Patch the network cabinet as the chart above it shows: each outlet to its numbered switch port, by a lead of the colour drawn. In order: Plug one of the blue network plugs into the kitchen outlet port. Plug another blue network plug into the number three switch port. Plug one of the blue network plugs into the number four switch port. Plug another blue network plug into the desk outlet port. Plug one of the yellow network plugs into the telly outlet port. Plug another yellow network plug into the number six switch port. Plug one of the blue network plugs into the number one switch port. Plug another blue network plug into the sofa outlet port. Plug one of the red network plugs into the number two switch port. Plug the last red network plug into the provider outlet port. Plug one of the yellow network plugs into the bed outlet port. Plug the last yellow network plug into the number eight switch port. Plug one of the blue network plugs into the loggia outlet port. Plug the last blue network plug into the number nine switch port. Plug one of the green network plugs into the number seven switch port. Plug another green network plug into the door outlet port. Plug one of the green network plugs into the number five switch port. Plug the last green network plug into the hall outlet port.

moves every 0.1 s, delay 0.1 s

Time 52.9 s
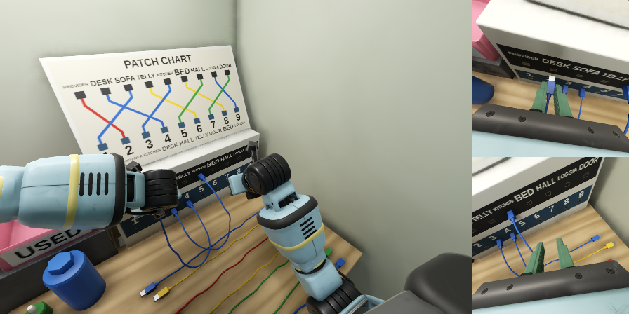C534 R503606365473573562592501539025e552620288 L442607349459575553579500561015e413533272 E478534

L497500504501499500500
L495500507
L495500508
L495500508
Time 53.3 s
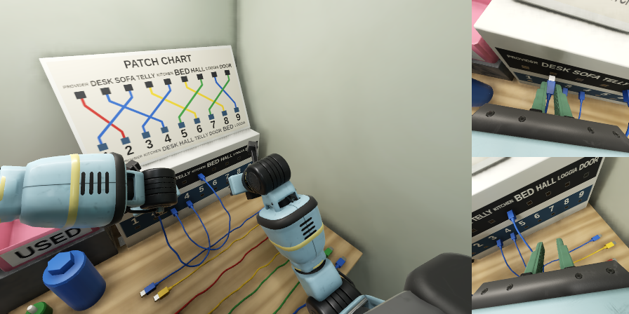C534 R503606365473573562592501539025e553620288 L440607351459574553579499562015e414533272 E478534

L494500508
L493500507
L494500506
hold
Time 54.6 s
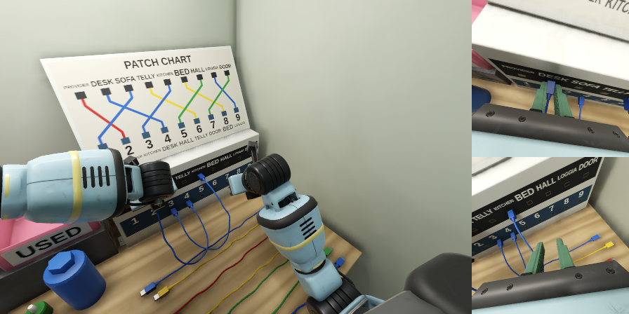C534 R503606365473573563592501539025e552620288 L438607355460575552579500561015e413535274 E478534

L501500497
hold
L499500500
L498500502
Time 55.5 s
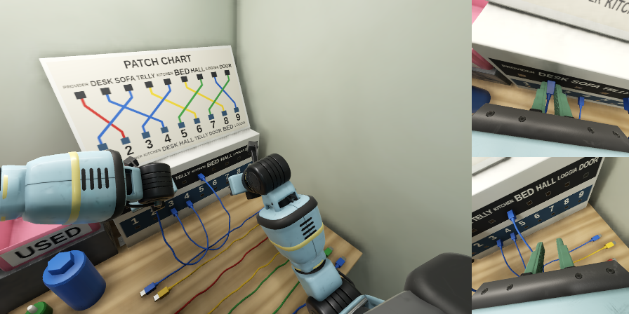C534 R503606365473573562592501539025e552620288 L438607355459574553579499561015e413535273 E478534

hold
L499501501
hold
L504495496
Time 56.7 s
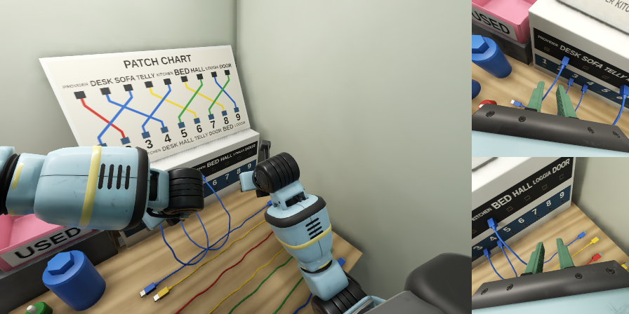C534 R514607367484574565597500524025e555620287 L450602334446574540559499581025e421528274 E478534

R532501508500512499500 L516504472499481500500
R535501509500513500500 L516505472500481500500
R535501509500514500500 L516505473500481501500
R533504510500516500500 L513506476500481500500
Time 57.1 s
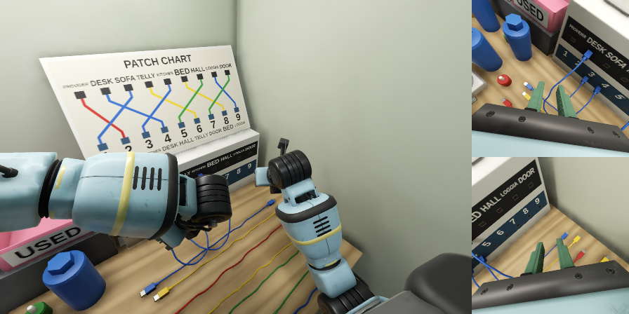C534 R529607371496575567600500505025e558620288 L457604322437574523533499594025e428531276 E478534

R529507510500516500500 L508509479500481500500
R523510510500517500500 L503512484500480500500
R518512510500518500500 L500514488499481500500
R513514510500518500500 L496515491499481500500
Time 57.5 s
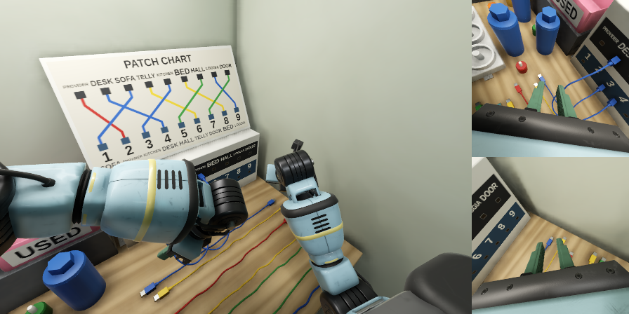C534 R540610375513575565598500480025e560620288 L460608314433574504505499600025e434536278 E478534

R509516509500518499500 L493517494500481500500
R507518509500518499500 L492519496500481500500
R505519509500518500500 L491519497500481500500
R505521509500518500500 L491520497500481500500
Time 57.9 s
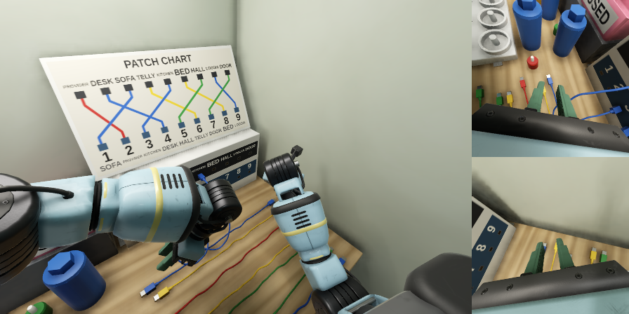C534 R545618379531575559589499455025e556619289 L457616311435574484476500597025e435544279 E478534

R504522508500519500500 L491523498500482500500
R504526507500518500500 L493528498500482500500
R503533505501517500500 L495533498500483500500
R503535503501515500500 L497534499500485500500
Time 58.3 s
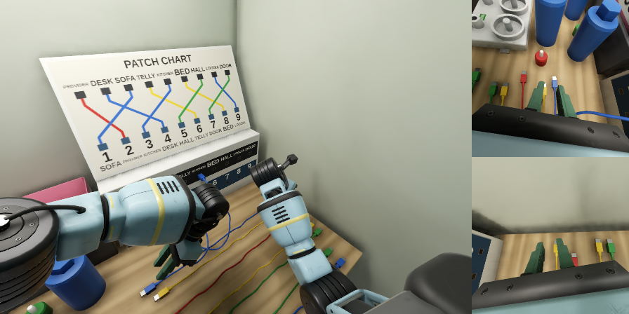C534 R547629383546575548573499432025e549617290 L454627311442574466450500586025e435553280 E478534

R501532501500511500500 L499532499500489500500
R500523500500507500500 L500524499501493500500
R500511499
hold
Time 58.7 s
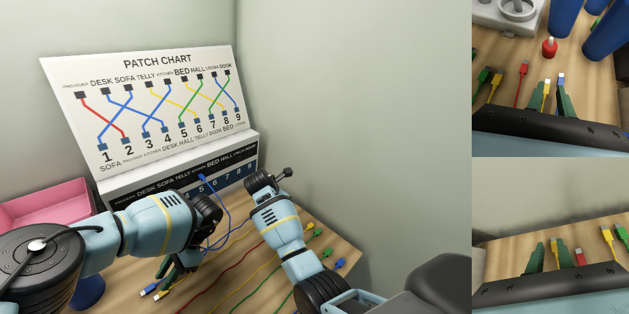C534 R547641383553574541562499422025e546617290 L453639310448575458437500578025e438564279 E478534

L500500500500500500500
hold
hold
hold
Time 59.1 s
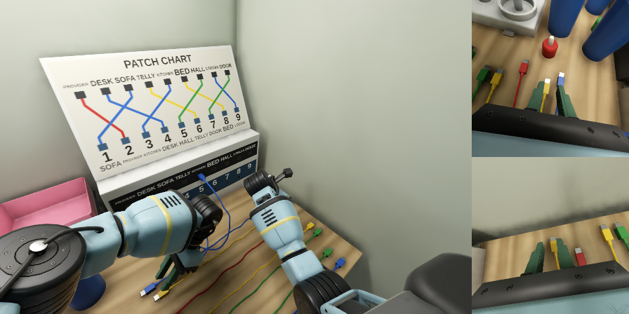C534 R547641383553574542562499422025e546617290 L453639310448575458437500578025e438565279 E478534

hold
R500506500 L501505499
R501511499 L501511498
R502514499 L501514497
R502513499500500501500 L500513498
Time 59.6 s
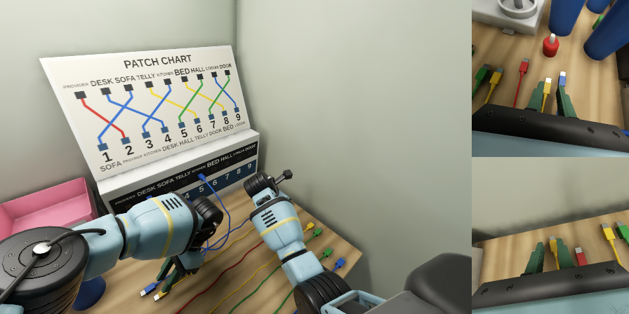C534 R547643383553574541562499422025e546617290 L454641310448575458437500578025e439566278 E478534

R502513499e505502499 L501514498499501500500
R501512499 L501513498
R501507500 L500507499500500500500
L500502499
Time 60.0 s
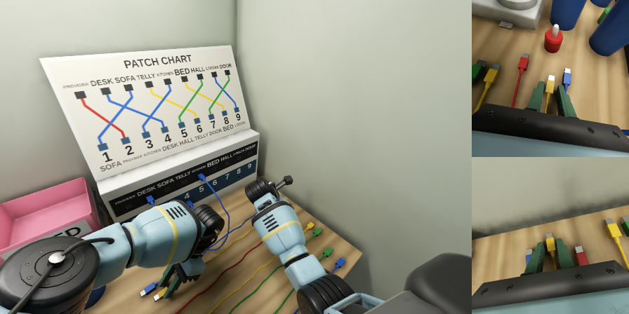C534 R548649382552575541562500422025e547618289 L454647309448574458438501578025e441570278 E478534

R500500500
L500500500
R500500500500501500475 L500500500500500500475
R500500500
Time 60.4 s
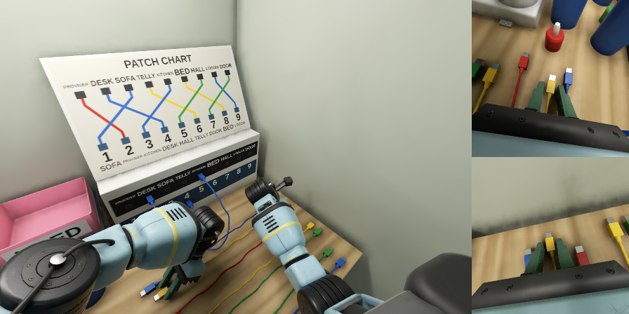C534 R548649382552575541562500422025e548618289 L454647309448574458438500578025e441571277 E478534

R500500500500500500500
hold
R500498500 L500498500
R501487498500498500500 L501487500500501500500
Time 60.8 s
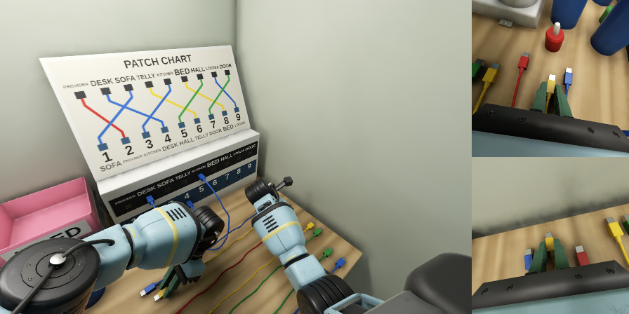C534 R548649382552574541562500421015e547618289 L454647309448574458438500578015e441571277 E478534

R501474497500497500500 L502474499500503500500
R501464495500496500500 L503464498500505500500
R501460494500494500500 L504460498500507500500
R498460493500489499500 L504459499500511500500
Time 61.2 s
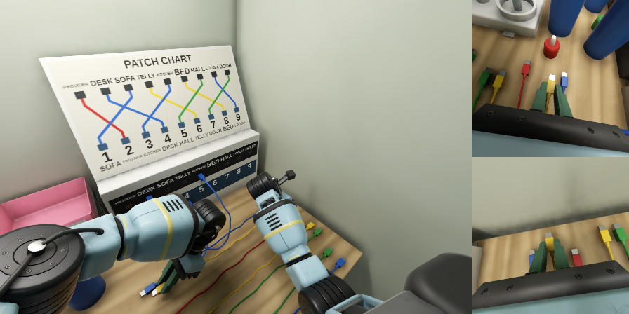C534 R548639381551575543565500424015e548619288 L455638308446574461441500581015e437563279 E478534

R494463492500485499500 L504462499499514500500e494467502
R492469491501483500500 L504468500499517500500
R491475491500483500500 L503475501500518500500
R490479492500483500500e512502498 L502479501500518500500
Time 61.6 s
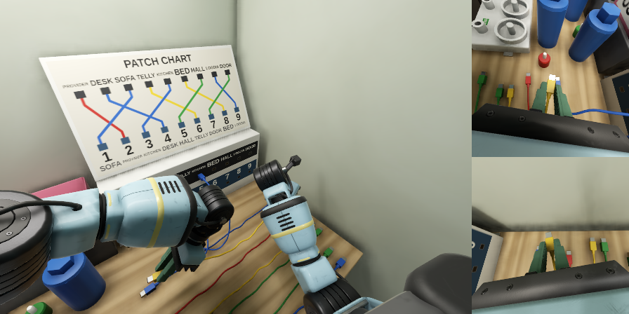C534 R546623377541574553579500439015e551620287 L457621308439574473459500591015e434549279 E478534

R489481493500483500500 L502481501500518500500
R488483493500482500500 L502483503500518500500
R487485493500482500500 L502484504499517500500
R484487494500482500500 L502485506499517500500
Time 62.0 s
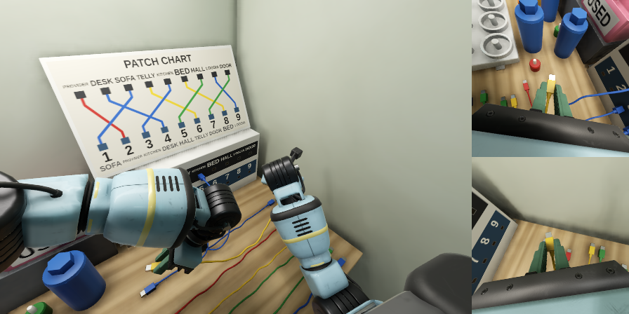C534 R541615374525574562593500462015e556621286 L457613308434574491486500599015e432541279 E478534

R482488496500482500500 L502487509500518500500
R479489497500482500500 L501489511500518500500
R476490498500482500500 L500491513500517500500
R473492499500482500500 L500493516500517500500
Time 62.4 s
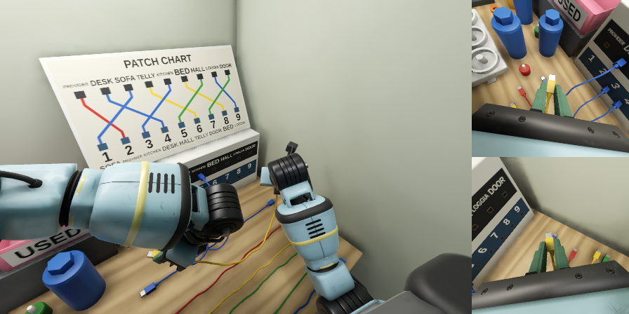C534 R534609372507574567599500489015e558621287 L458607312433574508513500599015e431534278 E478534

R471494501500482500500 L500495518500518499500
R468496502500482500500 L499496520500517499500
R466497502500481500500 L499497521500517500500
R466498503500481500500 L499498523501517500500
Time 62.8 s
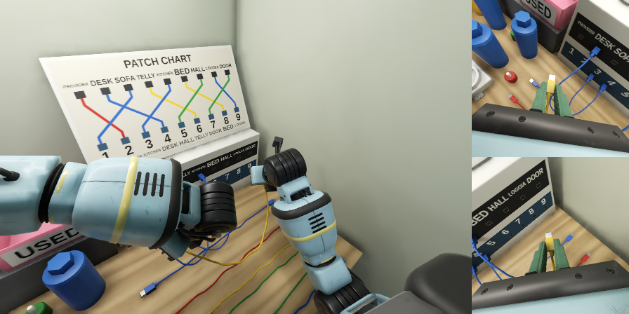C534 R521606372489574566599500516015e556619289 L458604319438574525538500593015e429531276 E478534

R466499504500482500500 L499497524501517500500
R464501504500482500500 L499498524500517500500
R464505504500482500500 L499498524500517499500
R465514507500483500500 L498499523500517499500
